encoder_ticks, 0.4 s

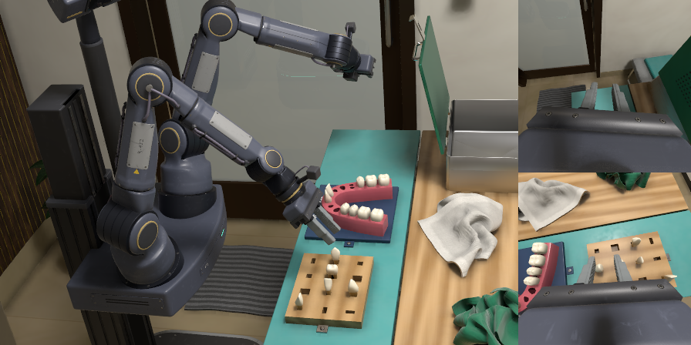R joints 113 -40 129 117 135 -12 72, 502 -86 119, 63 -8 -77, -11 -99 2, 34. L joints -20 24 -41 89 120 -53 91, 504 513 237, 17 74 -64, 97 -23 0, 27. Torso joints 450. Base. Camera 817 -1501 1195, -27 81 -52, 96 24 -12
3330,1598,3515,3382,3581,1911,2869,34,1821,2322,1576,3057,3410,1449,3082,27,450,0,0,2048

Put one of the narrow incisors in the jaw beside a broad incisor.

3351,1493,3283,3501,3563,2292,2794,34,1821,2322,1576,3056,3411,1449,3082,27,449,0,0,2048
